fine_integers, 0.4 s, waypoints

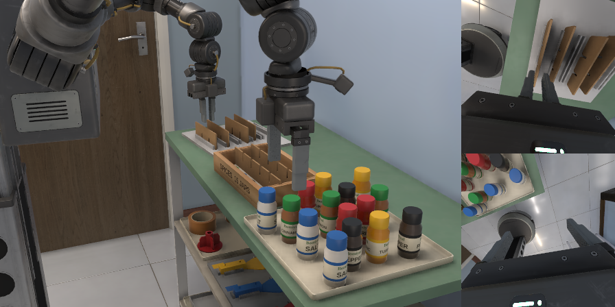R 419 -427 1052, 0 0 -100, 0 -100 0, 110. L 446 399 883, 0 0 -100, 96 27 0, 16. Base. Camera 167 -1150 1375, 21 91 -36, 97 -23 -2
41932,-42669,105198,-31411,-3,-9,11000,44617,39898,88305,18991,24950,-17,1629,0,0,0

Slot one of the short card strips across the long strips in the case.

41947,-42684,105164,-31415,-1,0,11000,44106,42376,87755,18951,25069,69,1628,-2,0,1
